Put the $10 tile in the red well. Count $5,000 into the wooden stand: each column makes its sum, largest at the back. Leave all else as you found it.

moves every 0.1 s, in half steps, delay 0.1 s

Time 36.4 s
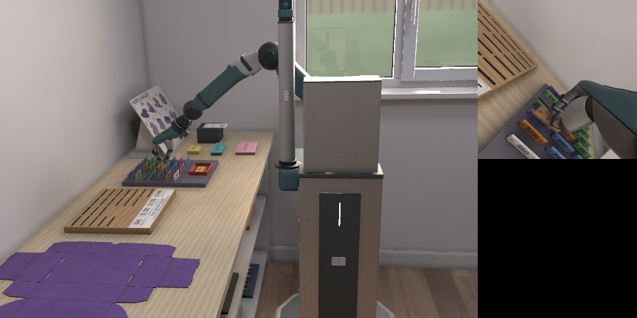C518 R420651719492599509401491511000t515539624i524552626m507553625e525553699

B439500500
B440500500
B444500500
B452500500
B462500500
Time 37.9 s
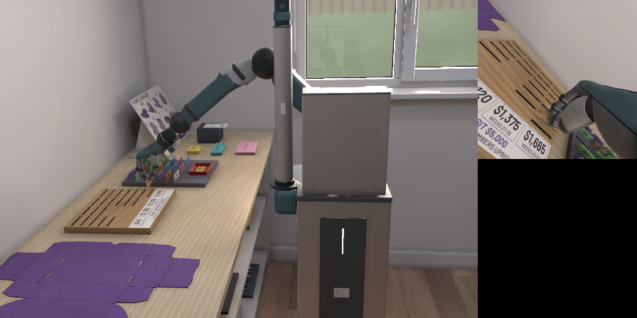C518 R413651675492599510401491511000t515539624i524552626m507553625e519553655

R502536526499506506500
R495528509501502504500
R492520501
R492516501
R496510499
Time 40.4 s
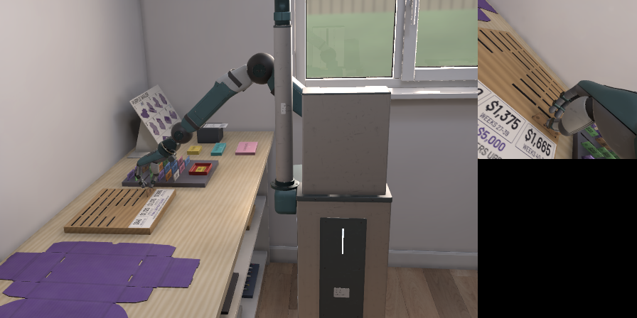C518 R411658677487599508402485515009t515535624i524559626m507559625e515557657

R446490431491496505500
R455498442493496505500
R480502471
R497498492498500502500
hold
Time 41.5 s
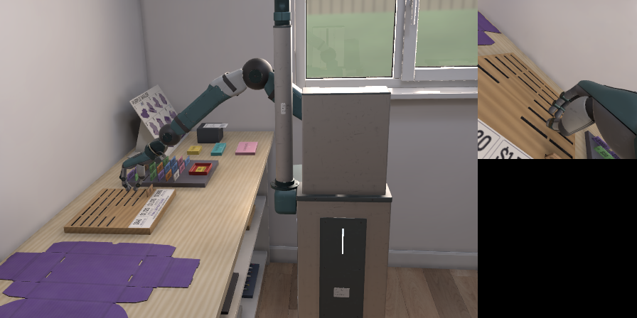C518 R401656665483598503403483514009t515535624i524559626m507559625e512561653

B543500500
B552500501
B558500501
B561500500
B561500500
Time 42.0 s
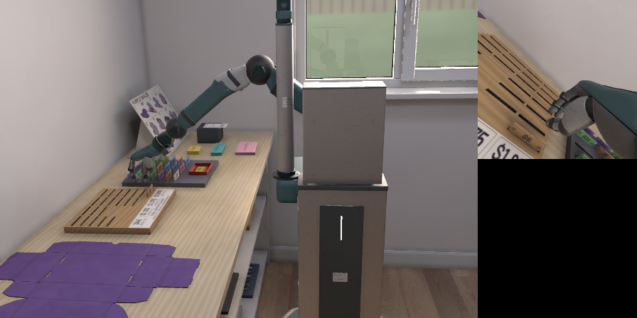C518 R404656689483598503403483514009t515535624i524559626m507559625e515561677

B559500500
B552500501
B543500501
B532500500
B520500500
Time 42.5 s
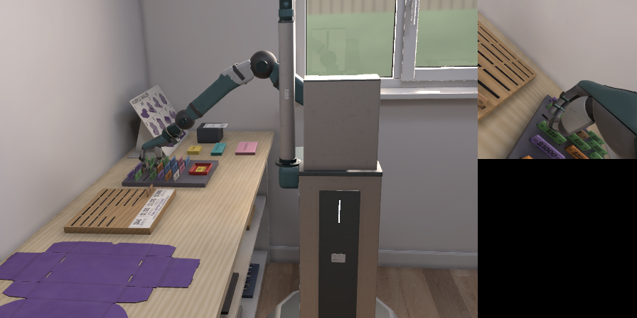C518 R408656719483598502403483514009t515535624i524558626m507559625e519561706

hold
hold
R502518498 B500500500
R502534500
R502536502
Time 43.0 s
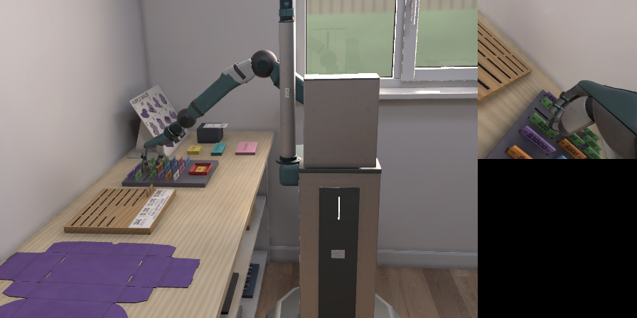C518 R409657723483598503402483514009t515535624i524558626m507559625e519561712

R500526498
R502514500
hold
R500498500
Rt500504500i500494500m499495500
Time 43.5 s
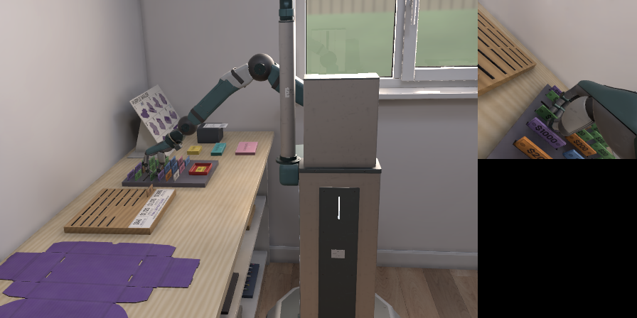C518 R409663724483598502403483514009t515535624i524558626m507559625e517564712

hold
Rt500504500i499493499m500494500
Rt500504500m500495500
Rt500502499m500499499
Rt500506497i499496498m500499498
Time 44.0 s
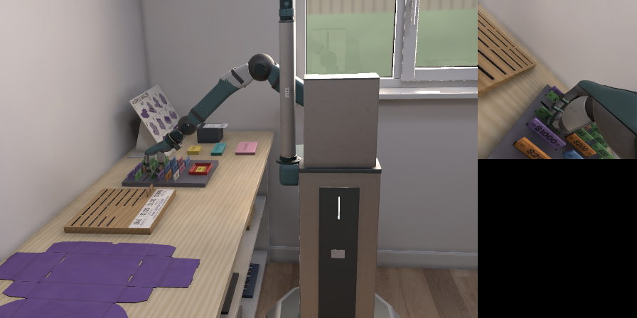C518 R409663723483598502403483514001t515538625i524553626m506554626e517564712

R500498500
R500486500t501507498i499496499m500498499
R502470502
R506446511501500496500
R510432527505498489500m499497499
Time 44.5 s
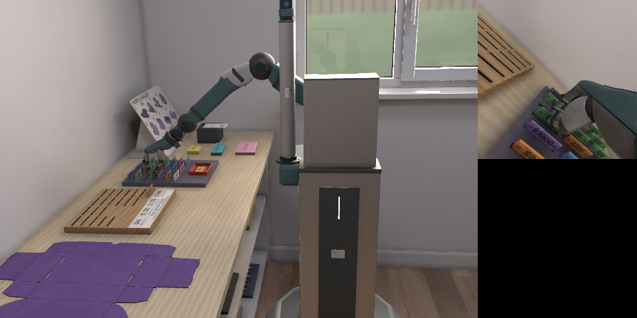C518 R409660724483598502403483514000t515539624i524552626m507554625e518562712

R521452554508498487500
R530484573513498488500
R519498552
R507500519
R503500504
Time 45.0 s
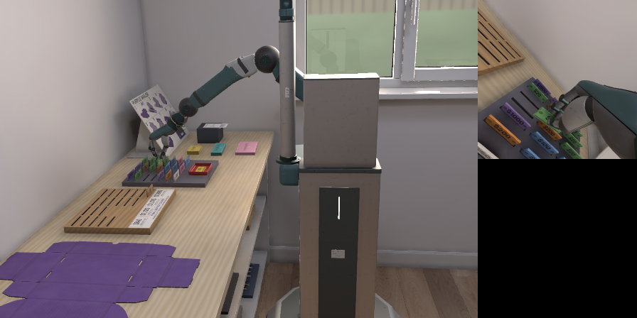C518 R414651736491599509401490512000t515539624i524552626m506554625e523558716

R502500502500500498500
R500500502
hold
hold
B493500500
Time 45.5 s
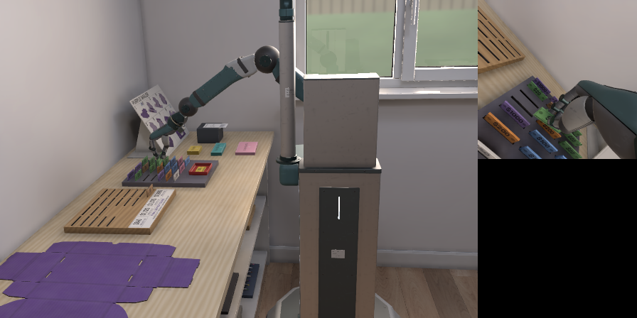C518 R415651737492599509401491512000t515539624i524552626m506554625e523558716

B481500500
B467500500
B456500500
B447500500
B441500500
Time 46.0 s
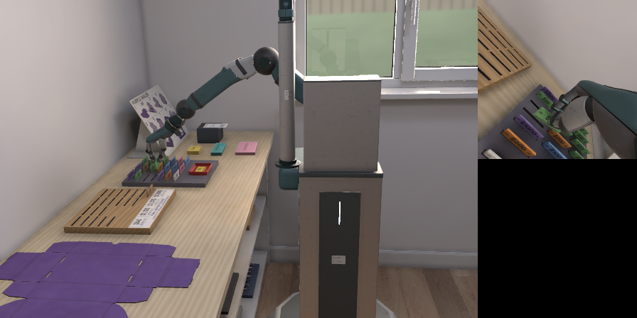C518 R413651724492599509401491512000t515539624i524552626m506554625e521558703

B439500501
B440500501
B444500500
B451500500
B461500500
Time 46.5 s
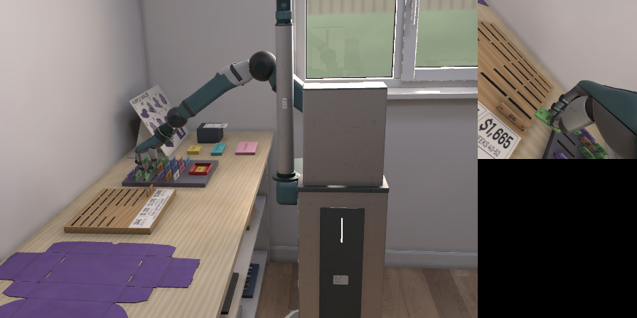C518 R408651691492599509401491512000t515539624i524552626m506554625e517558671

B474500500
B487500500
hold
hold
hold
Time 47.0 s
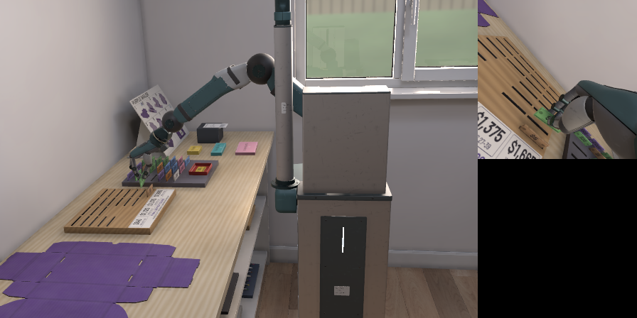C518 R407651679492599509401491512000t515539624i524552626m506554625e515558658

hold
R503518504497506504500
R503536508493512509500
R499536506495508507500
R494528501
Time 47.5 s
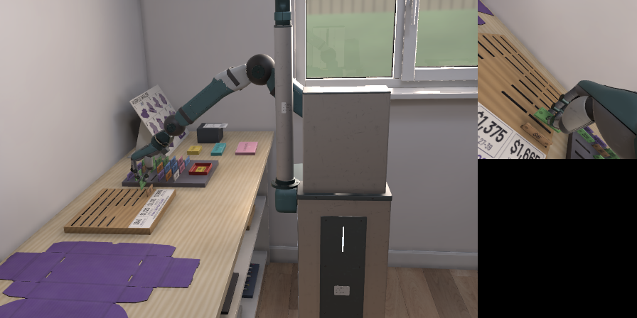C518 R407655680489599507402488516000t515539624i524552626m506554625e514559659

R492522499
R492516499
R496510499
R497506496498500502500
R499510496
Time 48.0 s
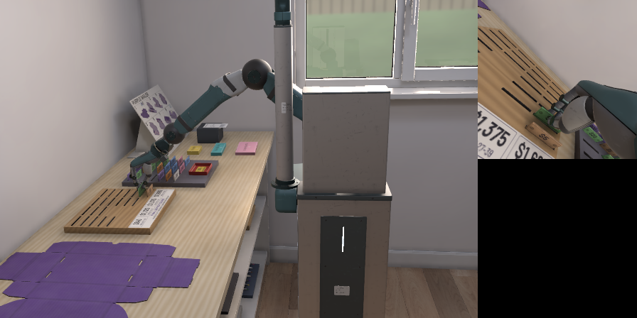C518 R405660680488599506402488517000t515539624i524552626m506554625e511562660

R502514500500500500500
hold
hold
R502502498
hold
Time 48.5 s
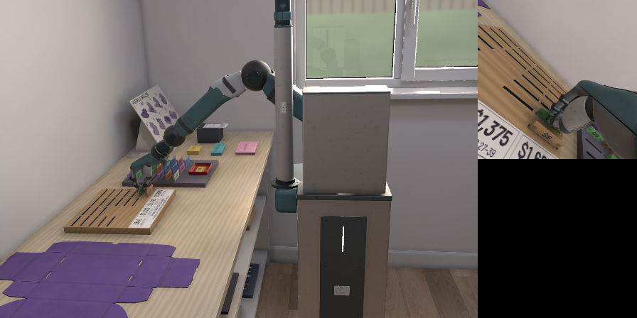C518 R405662680488599506402487517000t515539624i524552626m506554625e511563660

Rt500505499i499497499m500499500
Rt500502500i500499500
Rt500499500i500501500m500501500
Rt501497500i500503500m500503500
Rt501496499i500505500m500504499
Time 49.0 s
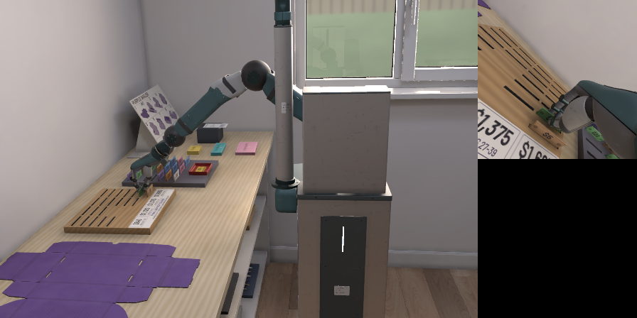C518 R405663680488599506402487517001t514538624i524553626m506554626e511563660

Rt501497500i500503500m500503500
Rt500499500i500504500m500502500
hold
R500496500
R500486500
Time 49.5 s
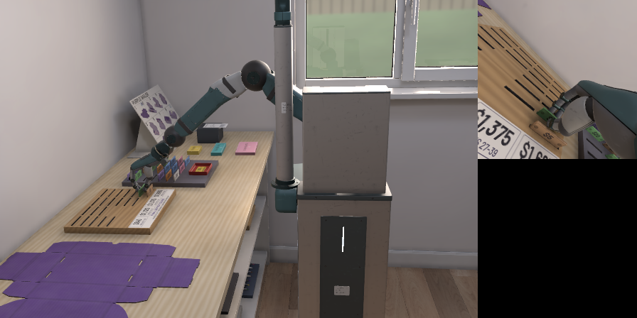C518 R405663680488599506402487517009t515535624i524558626m506558625e511563660

R500474498
R495468480498498502500i500500499
R493472461499496504500
R489484445497496506500
R486494441495496507500
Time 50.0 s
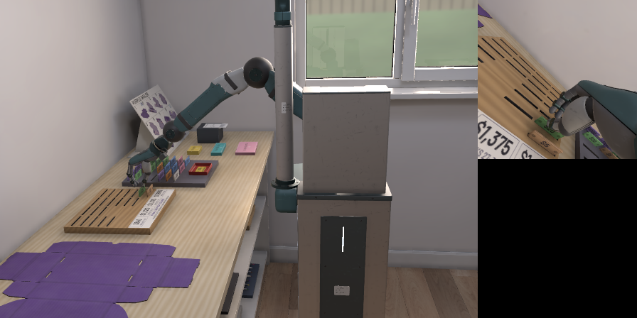C518 R404657675486599505402485516009t515535624i524559625m506558625e513560658

R491500461
R498500484
hold
hold
hold
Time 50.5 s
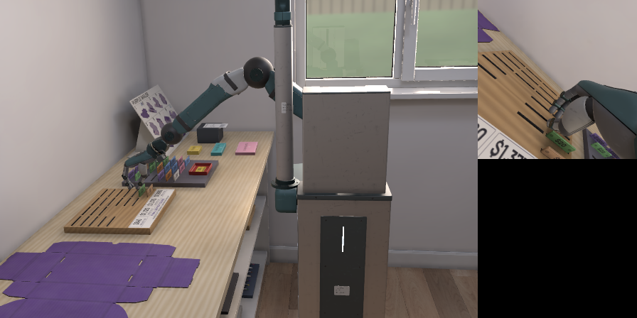C518 R402656667483599503403483514009t515535624i524559625m506558625e512560655

hold
B502500500
B509500500
B518500500
B528500500
B537500500
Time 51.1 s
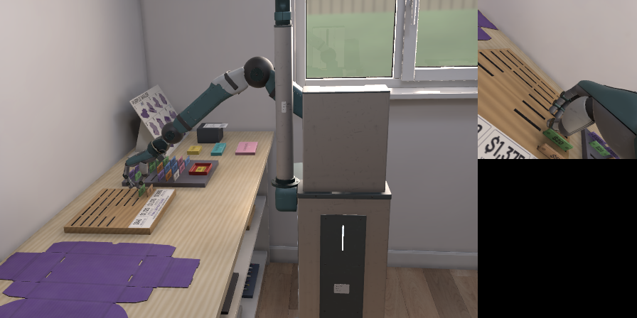C518 R403656671483599503402483514009t515535624i524559625m506558625e513560659

B545500500
B552500499
B558500499
B563500500
B566500500
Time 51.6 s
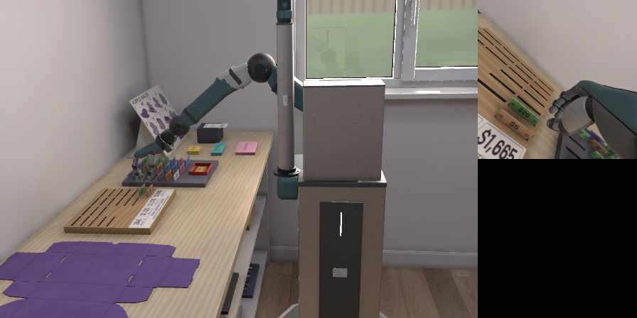C518 R406656697483599503403483514009t515535624i524559625m506558625e516560684

B567500500
B567500500
B566500500
B564500499
B560500499
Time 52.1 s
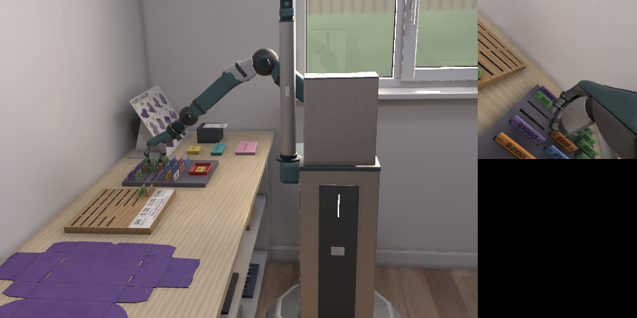C518 R411656733483599503403483514009t515535624i524559625m506558625e521560720

B554500500
B548500500
B541500500
B532500500
B522500500
